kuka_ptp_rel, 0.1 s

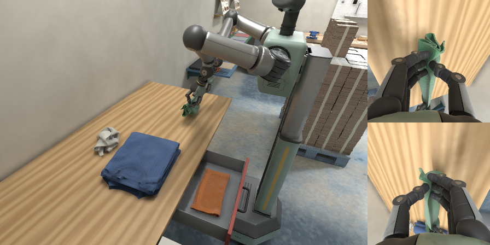R joints 110 20 -121 124 -64 -18 9, 484 -92 1015, 36 -1 -93, -93 -1 -36, 3, tips 0 -8 143, 23 6 144, 0 13 146, -23 7 145. L joints 110 24 -122 126 -63 -19 8, 480 108 1013, 35 0 -94, 94 0 35, 4, tips 0 9 143, 23 -7 145, 0 -13 147, -23 -7 145. Torso joints 835. Base. Camera 79 1190 1635, 32 -77 -55, -92 -40 3

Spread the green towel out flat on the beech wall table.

R: PTP_REL {A1 -1.16, A2 -0.44, A3 -0.77, A4 -1.42, A5 0.71, A6 -2.27, A7 -0.95}
R: GRIP(0.0)
L: PTP_REL {A1 -1.20, A2 -0.31, A3 -0.72, A4 -1.44, A5 0.89, A6 -2.24, A7 -1.15}
L: GRIP(0.0)
